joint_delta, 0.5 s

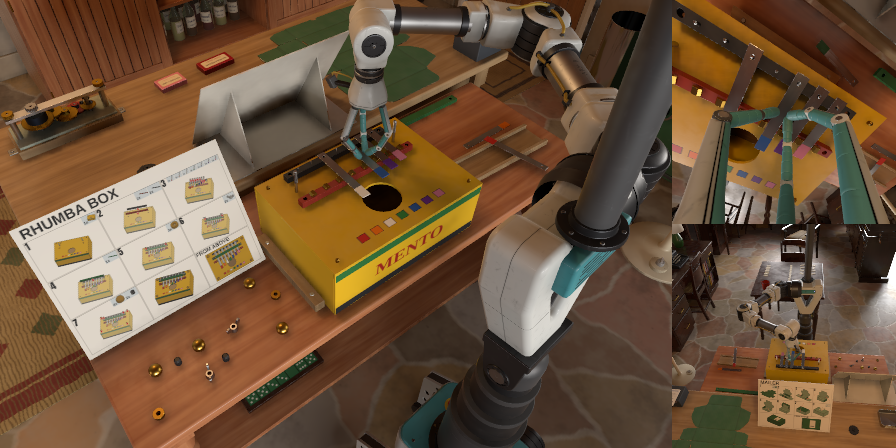R joints 98 40 -87 95 -87 95 -31, 538 -120 937, 0 0 -100, -7 -100 0, 9, tips 0 -14 199, 6 8 197, -2 8 198. Torso joints 292. Base. Camera -116 549 1759, 49 -44 -76, -66 -75 0

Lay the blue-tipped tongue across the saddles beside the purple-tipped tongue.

R499500499500499500500527t500490501i516504503m479504502 B500500500
